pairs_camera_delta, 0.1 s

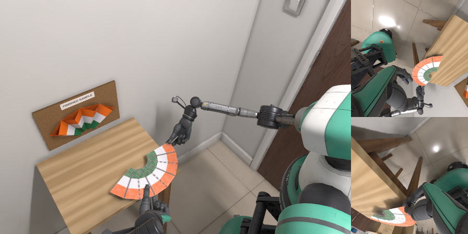R -26 118 1226, -55 64 -54, -1 64 77, 0, tips 15 40 124, 25 49 125, 7 51 125, -9 40 59, -21 41 54. L -80 238 825, -9 -58 81, -17 -79 -58, 42, tips 15 -19 124, 24 -75 125, 7 -75 125, -10 -40 66, -22 -39 59. Base. Camera 1002, 6 -68 -73

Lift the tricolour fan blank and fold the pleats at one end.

R: position x=+4 y=-26 z=-33 rotation rx=-0.5 ry=+1.7 rz=+0.4 thumb thumb_x=+4 thumb_y=+25 thumb_z=-11 index index_x=-6 index_y=-12 index_z=-5 middle middle_x=-1 middle_y=-12 middle_z=-7 ring ring_x=+0 ring_y=+1 ring_z=-2 little little_x=+0 little_y=+0 little_z=-2 | L: position x=+0 y=+0 z=+0 grip=-1 thumb thumb_x=+0 thumb_y=+0 thumb_z=+0 index index_x=+0 index_y=+0 index_z=+0 ring ring_x=+0 ring_y=+0 ring_z=+0 little little_x=+0 little_y=+0 little_z=+0 | base forward=+0 left=+0 turn_left=+0.0
